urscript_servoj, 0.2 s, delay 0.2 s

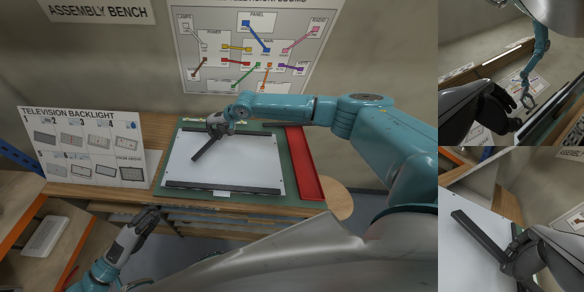R joints 69 41 -86 84 64 -39 14, 555 -171 98, 0 1 -100, 81 58 0, 14, tips 16 31 124, 22 60 126, 4 60 126. L joints 15 58 -79 112 -125 -44 154, 302 99 112, 56 -66 -50, -33 38 -87, 20, tips 15 -29 124, 21 -64 125, 4 -64 125. Torso joints 391. Base. Head -20 52. Camera 113 -26 620, 58 -21 -79, -34 -94 0
servoj([1.2116, 0.7112, -1.5087, 1.4693, 1.1187, -0.6875, 0.2505]) # right
rq_move(218) # right
set_thumb([0.016, 0.031, 0.124]) # right
set_index([0.022, 0.060, 0.126]) # right
set_middle([0.004, 0.060, 0.126]) # right
servoj([0.2636, 1.0119, -1.3855, 1.9462, -2.1822, -0.7737, 2.6897]) # left
rq_move(202) # left
set_thumb([0.015, -0.029, 0.124]) # left
set_index([0.021, -0.064, 0.125]) # left
set_middle([0.004, -0.064, 0.125]) # left
set_torso([0.391])
set_base([0.000, 0.000, 0.0000])
set_head([-0.3476, 0.9059])

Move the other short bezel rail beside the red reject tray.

servoj([1.1584, 0.9037, -1.4583, 1.5408, 0.9800, -0.6994, 0.4909]) # right
rq_move(255) # right
set_thumb([0.018, 0.056, 0.114]) # right
set_index([0.020, 0.043, 0.118]) # right
set_middle([0.004, 0.051, 0.121]) # right
rq_move(201) # left
set_thumb([0.015, -0.029, 0.125]) # left
set_middle([0.004, -0.064, 0.126]) # left
set_base([0.000, 0.000, -0.0001])
set_head([-0.3457, 0.9057])
